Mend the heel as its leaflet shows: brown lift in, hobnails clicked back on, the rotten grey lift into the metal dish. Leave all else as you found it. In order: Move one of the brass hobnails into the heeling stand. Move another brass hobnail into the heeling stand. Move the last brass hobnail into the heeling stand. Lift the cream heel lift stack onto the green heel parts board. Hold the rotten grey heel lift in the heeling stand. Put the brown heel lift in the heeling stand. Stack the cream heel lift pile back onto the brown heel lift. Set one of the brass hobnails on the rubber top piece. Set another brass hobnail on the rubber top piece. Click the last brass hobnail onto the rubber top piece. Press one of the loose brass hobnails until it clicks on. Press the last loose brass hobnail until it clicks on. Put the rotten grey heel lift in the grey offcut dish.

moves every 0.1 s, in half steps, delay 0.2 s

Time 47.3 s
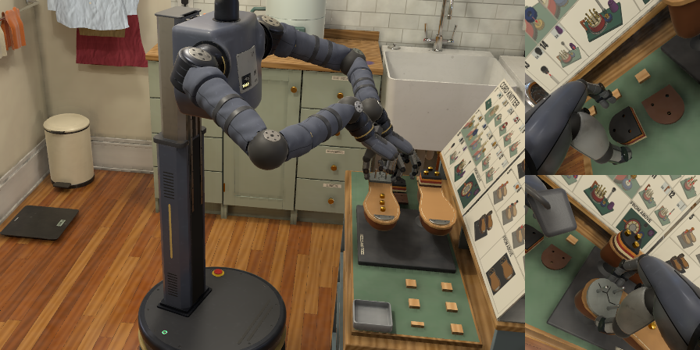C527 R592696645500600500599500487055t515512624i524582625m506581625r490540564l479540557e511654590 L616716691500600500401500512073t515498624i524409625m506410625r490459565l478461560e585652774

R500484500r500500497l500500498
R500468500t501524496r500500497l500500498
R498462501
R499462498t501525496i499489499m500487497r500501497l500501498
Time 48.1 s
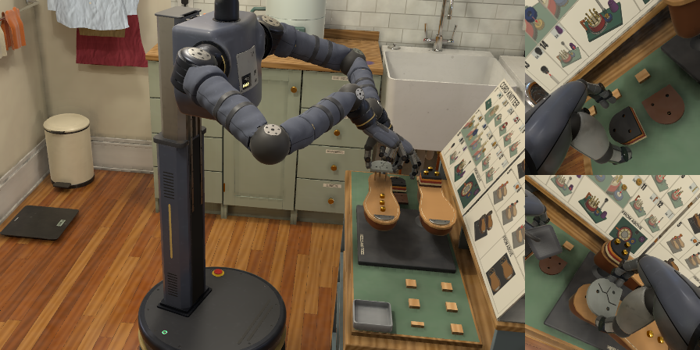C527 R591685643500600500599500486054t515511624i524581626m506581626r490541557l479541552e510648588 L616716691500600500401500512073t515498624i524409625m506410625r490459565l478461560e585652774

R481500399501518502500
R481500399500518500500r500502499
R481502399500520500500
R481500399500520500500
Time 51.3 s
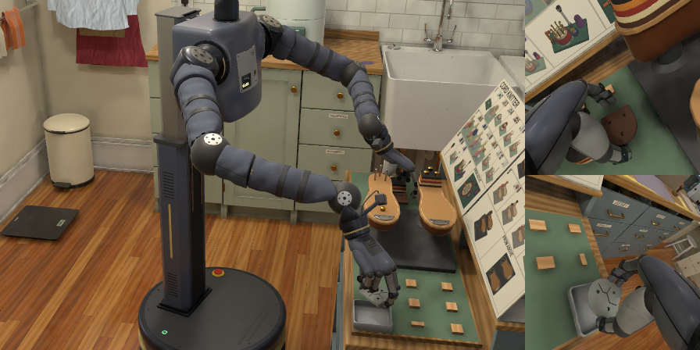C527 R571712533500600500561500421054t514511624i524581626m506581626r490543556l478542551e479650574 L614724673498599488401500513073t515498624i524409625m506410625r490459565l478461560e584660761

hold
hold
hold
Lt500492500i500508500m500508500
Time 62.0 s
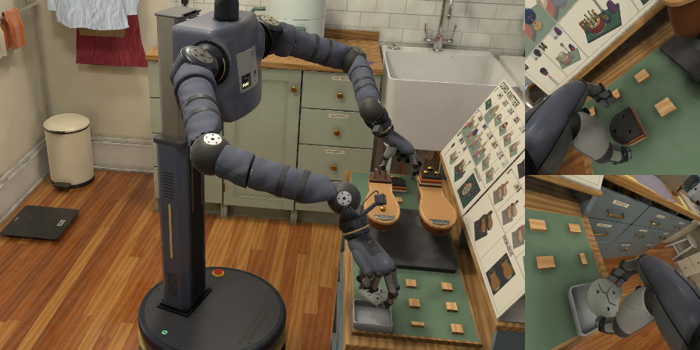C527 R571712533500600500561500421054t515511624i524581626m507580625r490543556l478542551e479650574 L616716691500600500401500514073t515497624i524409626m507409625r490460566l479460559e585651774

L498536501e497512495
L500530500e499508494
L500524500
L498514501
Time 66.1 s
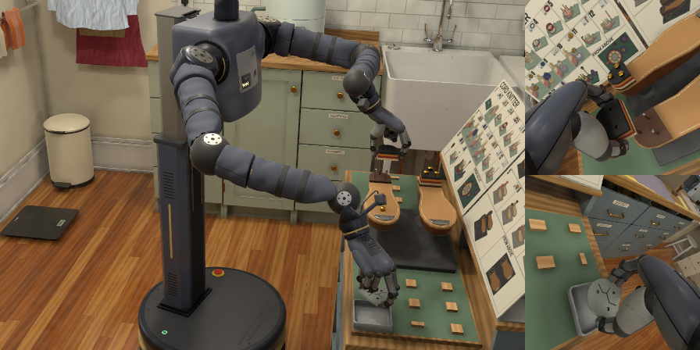C527 R571712533500600500561500421054t515511624i524580626m507580625r490543556l478542551e479650574 L596683654500600500401500512052t515486624i523419625m506419625r490457556l478458551e589639735

L482514471
L490518485
L496520497
L501520502
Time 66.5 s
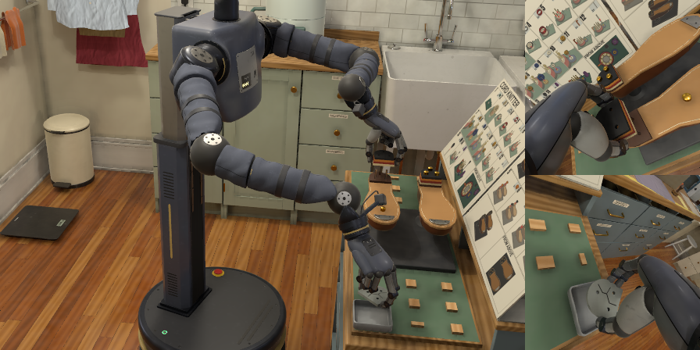C527 R571713533500600500561500421054t514511624i524580626m507580625r490543556l478542551e479650574 L592685647500600500401500512052t515486624i523419625m506419625r490457556l478458551e587640728

L501516502
hold
hold
hold
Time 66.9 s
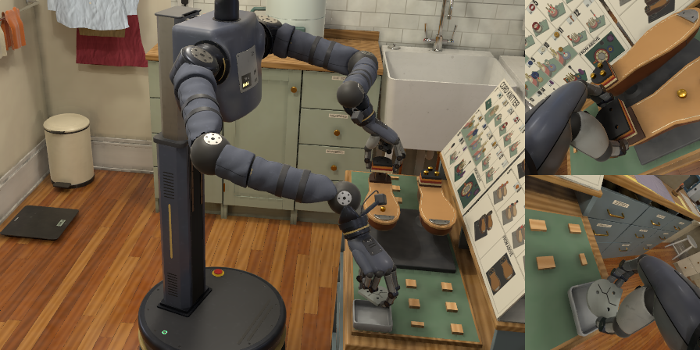C527 R571712533500600500561500421054t514511624i524580626m507580625r490543556l478542551e479650574 L592689647500600500401500512052t515486624i523419625m506419625r490457556l478458551e586642729

hold
L500514500
L500528500e498510501
L498530501e498510501
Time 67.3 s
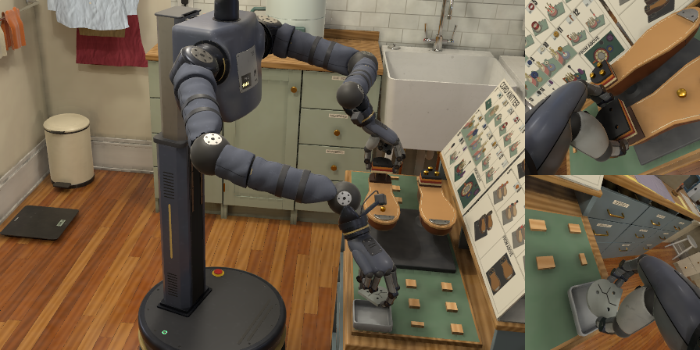C527 R571712533500600500561500421054t514511624i524580626m507580625r490543556l478542551e479650574 L592690647500600500401500512052t515486624i523419625m506419625r490457556l478458551e586643729

L500522500e497510499
R500498500t503526496 L500512500e499502498
hold
hold
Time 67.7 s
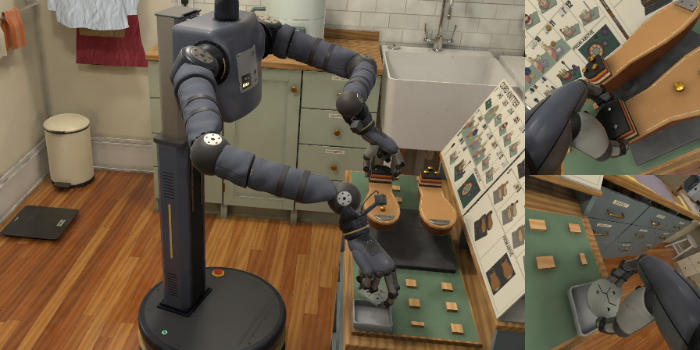C527 R571712533500600500561500421054t514511624i524580626m507580625r490543556l478542551e479650574 L592695647500600500401500512052t515486624i523419625m506419625r490457556l478458551e586645729

hold
Lt500486498i500507499m500507498
Lt500495500i500502500m500502500
Lt500501500i500499500m500499500
Lt500502500i500498500m500498500
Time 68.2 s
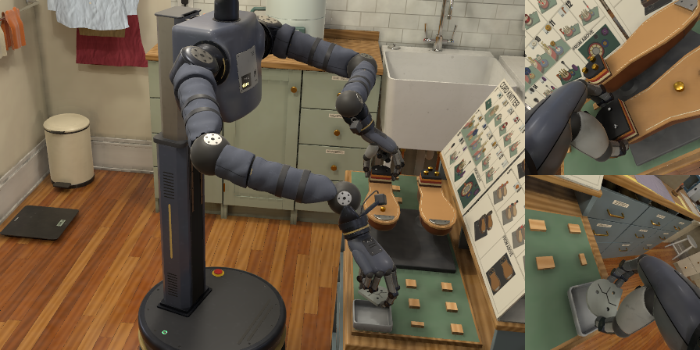C527 R571712533500600500561500421054t515511625i524580626m507580625r490543556l478542551e479650574 L592695647500600500401500512053t515487624i524418625m506419625r490457556l478458551e586644729

Lt500503500i500497500m500497500
Lt500504500i500496500m500496500
Lt500509500i500492500m500492500r500500503l500501502
Li500494500r500501504l500502505
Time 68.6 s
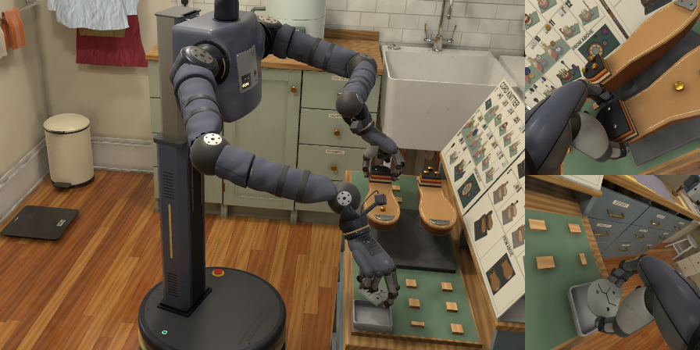C527 R571712533500600500561500421054t515511625i524580626m507580625r490543556l478542551e479650574 L592695647500600500401500512060t515490625i524415625m506416625r490457556l478458551e586644729

Lt500505500r500502507l500501504
Lr500501504
L500496500r500499503l500500502
Rt500526496m499488497 L500480500r500500502
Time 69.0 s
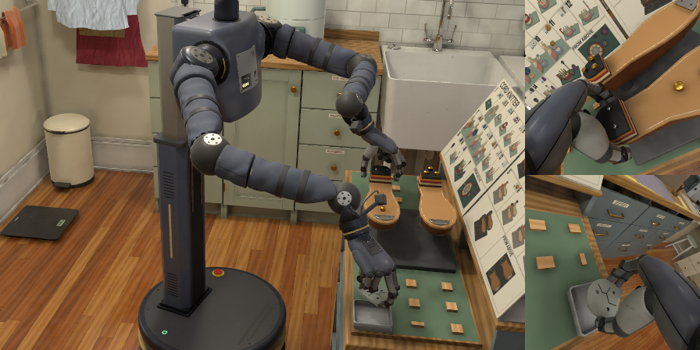C527 R571712533500600500561500421054t515511625i524580626m507580625r490543556l478542551e479650574 L592695647500600500401500512073t515498625i524409625m507409625r490459562l478460556e586644729

L500462500r500500502
L498454492l501500502
L496456479r500500502
L496470471r500501501
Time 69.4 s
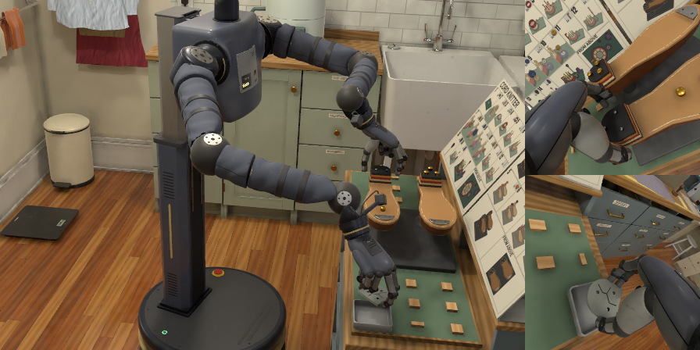C527 R571712533500600500561500421054t514511624i523580626m506580625r490543556l478542551e479650574 L592689646500600500401500512074t515498625i524409625m506409625r490459564l478460558e586641728

L497488468r500501501l500501501
L498498479
hold
hold
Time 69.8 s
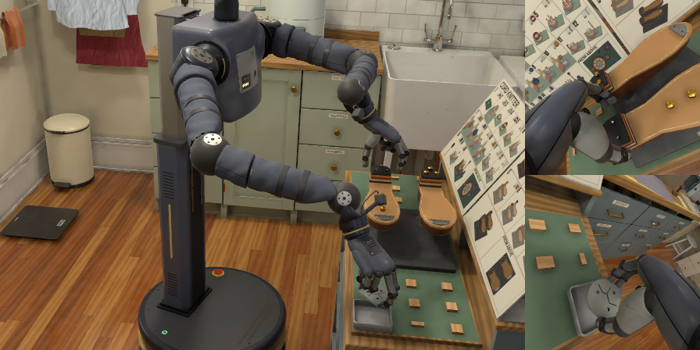C527 R571712533500600500561500421054t514511624i523580626m506580625r490543556l478542551e479650574 L591685640500600500401500512074t515498625i524409625m506409625r490460566l478461559e585639722

hold
hold
Lt501501500i499498500m499506499
Lt500506500i496493500m498522491
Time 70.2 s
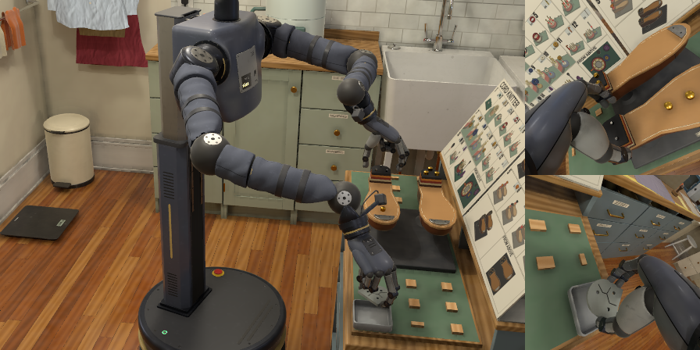C527 R571712533500600500561500421054t514511624i523580626m506580625r490543556l478542551e479650574 L591685640500600500401500512074t515498625i524409625m506409625r490460566l478461559e585640722

L500498500t500511499i493488499m499542470
Lt500512498i493488498m501539456
Lm502522464
Lt500505499
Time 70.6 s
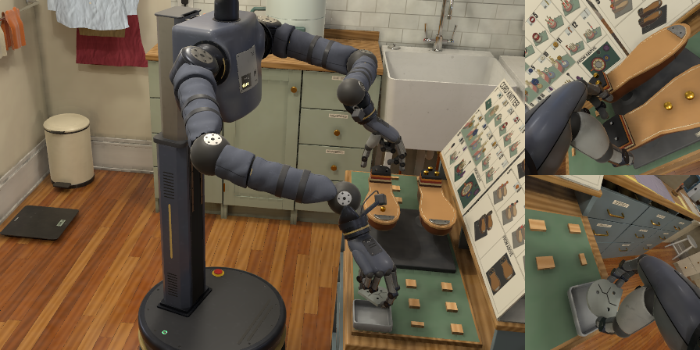C527 R571712533500600500561500421054t514511624i523580626m506580625r490543556l478542551e479650574 L591684640500600500401500512069t515508624i517397625m505450596r490460566l478461559e585639722

Lm500502493
Lm500500495
hold
L498500496500504500500t500486502i499514502
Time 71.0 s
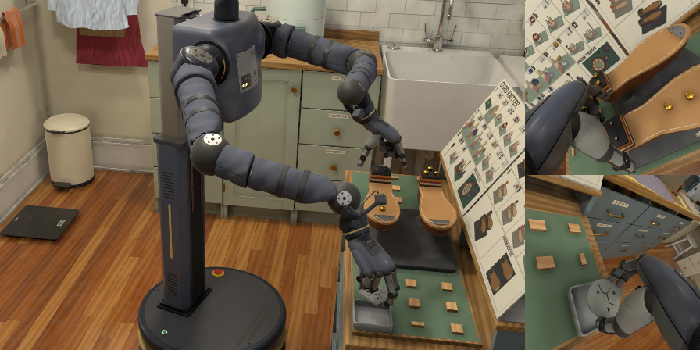C527 R571712533500600500561500421054t514511624i523580626m506580625r490543556l478542551e479650574 L591684640500600500401500512072t515513623i515394624m506457576r490460566l478461559e585639722

L499500489500510500500t500483500i499518498
L499500480500516500500t500485498i500515496
L499502471500524500500t500490492i500512486
L499504467499530498500t501489485i501511485
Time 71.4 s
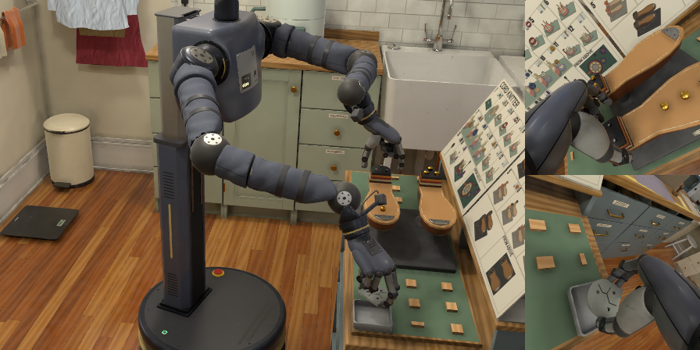C527 R571712533500600500561500421054t514511624i523580626m506580625r490543556l478542551e479650574 L591685637500600500402500519047t515497623i515412623m506456574r490460566l478461559e584639721

L498506465499532498500t501490486i501510489
L496508466500532500500t502488490i502510495e498492492
Rt502526496 L497512468500532500500t501489496i501509499
L497516468498532501500i501505500
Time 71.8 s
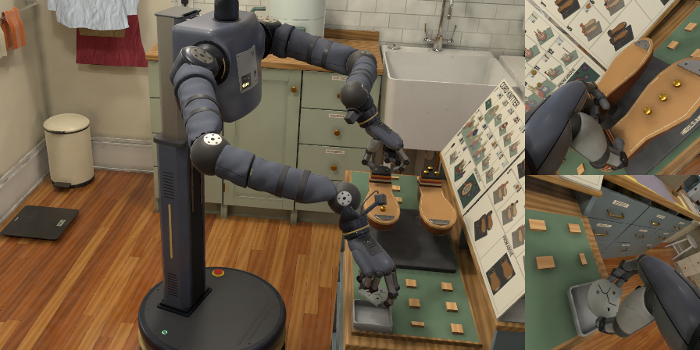C527 R571712533500600500561500421054t514511624i523580626m506580625r490543556l478542551e479650574 L590686630500600501409500541027t516483608i516426608m506456574r490460566l478461559e584639720

L498520470498532501500t500498499i501504500
L500522473500532500500i500502500
L499522476500530500500t500501500i500502500
L499520480497524499500t500497500
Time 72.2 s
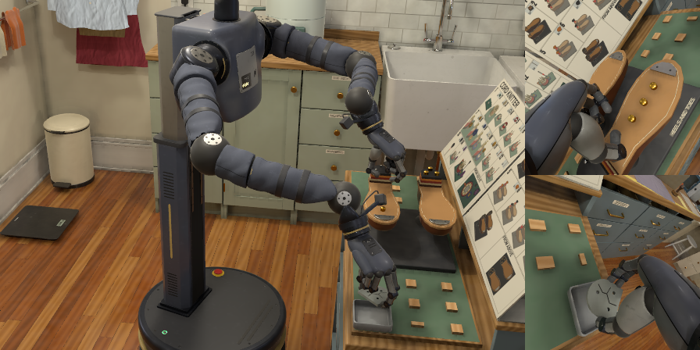C527 R571712533500600500561500421054t514511624i523580626m506580625r490543556l478542551e479650574 L590690623500600501422499563017t517477606i517433608m506456574r490460566l478461559e583640719

L498516488497518499500t500496500
L499510494500510500500t500497499i500503499
Lt501498500i500501500
Lt500498500i500503499
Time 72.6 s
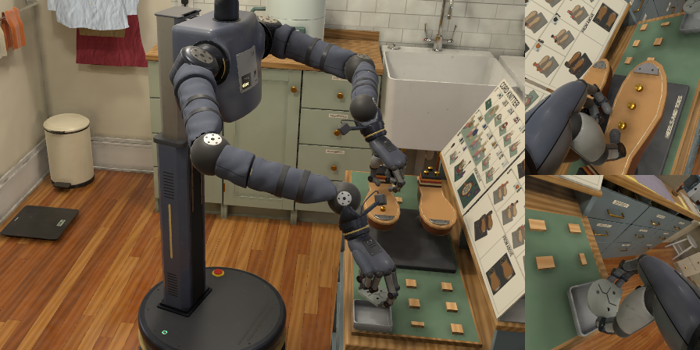C527 R571712533500600500561500421054t514511624i523580626m506580625r490543556l478542551e479650574 L590694619500600500432500573013t517474606i517434608m506456574r490460566l478461559e582642718

Lt500500501i500499500
hold
L501506502
L501518502
L501526502
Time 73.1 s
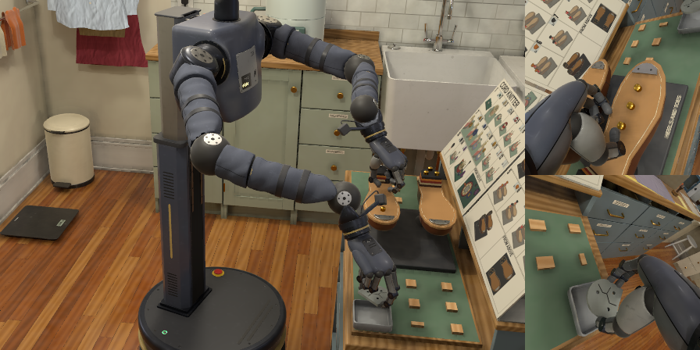C527 R571712533500600500561500421054t514511624i523580626m506580625r490543556l478542551e479650574 L590694619500600500432500573013t517473607i518434607m506456574r490460566l478461559e582643718

L500526500
L500518500
hold
hold
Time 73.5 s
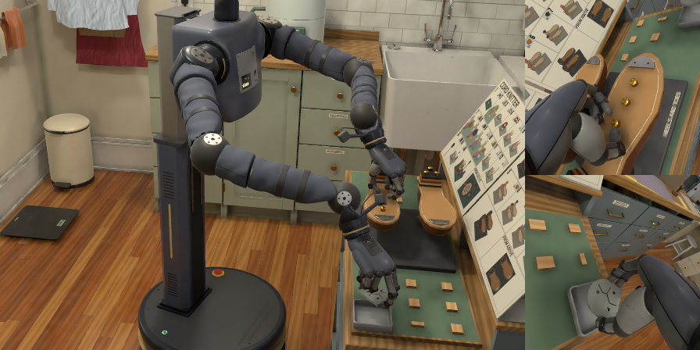C527 R571712533500600500561500421054t514511624i523580626m506580625r490543556l478542551e479650574 L590699620500600500432500573013t517473607i517434607m506456574r490460566l478461559e582645718

hold
L500500500t500495499i500505500
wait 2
Li501505500
Lt501499500i501505500
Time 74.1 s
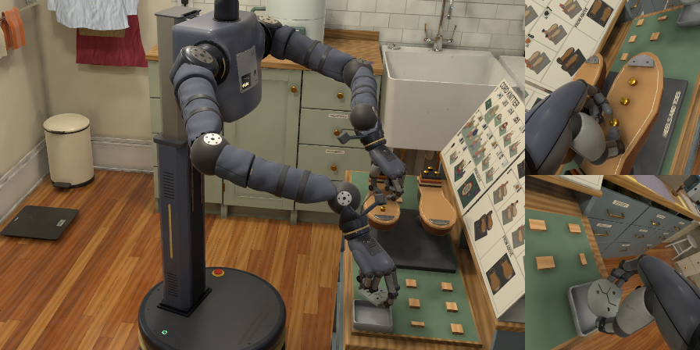C527 R571712533500600500561500421054t514511624i523580626m506580625r490543556l478542551e479650574 L590700620500600500432500573007t517469606i518438608m506456574r490460566l478461559e581646718

Lt501498500i501505500
Lt500497500
Lt500500499i500501499
Lt500498499i500503498m500500499r500500499l501500499
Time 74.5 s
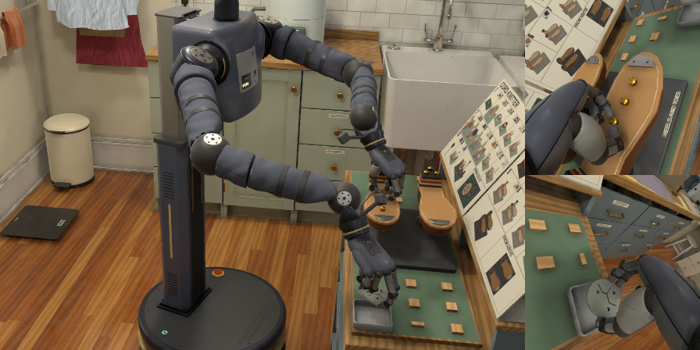C527 R571712533500600500561500421054t514511624i523580626m506580625r490543556l478542551e479650574 L590700620500600500432500573003t518467606i519442608m506456574r490460566l478461559e581646718

Lt501496498i501505497m500500497r500500497l501500497
Lt501495498
Lt500494498i501506498m500500497r500500497l501500497
L501494502t500495498m500500497r500500497l501499497
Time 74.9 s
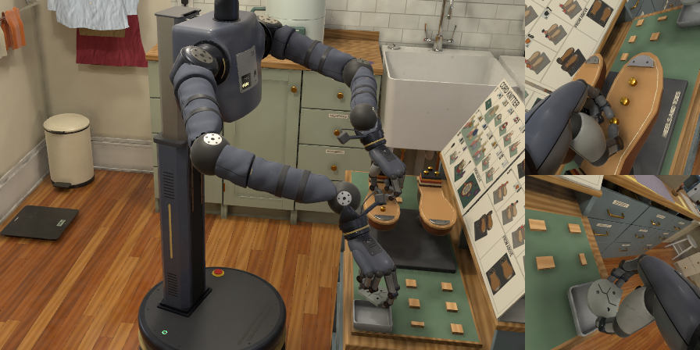C527 R571712533500600500561500421054t514511624i523580626m506580625r490543556l478542551e479650574 L590700619500600500432500573002t518466606i519443607m506456572r490460564l479461557e581646718

L499484503i501507497m500500497
L499476507500502500500t501494498m500500497r500500497l500500498e508482507
L500470518500504500500t501494497m500500497r500500497l500500498
L501466536500506500500
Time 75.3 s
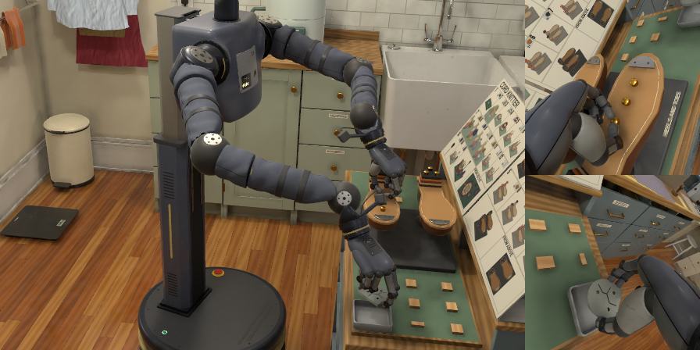C527 R571712533500600500561500421054t514511624i523580626m506580625r490543556l478542551e479650574 L590697620500600500432500573001t517466606i519444608m506456568r490460561l479460554e582644719

L497458556500510500500m500500497r500499498l500499498
L498460573500512500500
L497472585501512502500
L496484579501512502500m500499498r499499499l500499499e519488580
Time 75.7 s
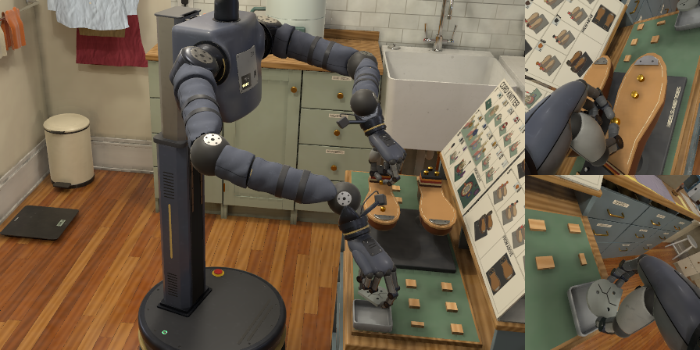C527 R571712533500600500561500421054t514511624i523580626m506580625r490543556l478542551e479650574 L589689629501600500437501577001t518466606i519444608m506456565r491459558l479460552e588640731

L498492560500510500500e512490562
L499498537e506494537
L499502516501502502500r500498499l500499500e502500517
L499500503
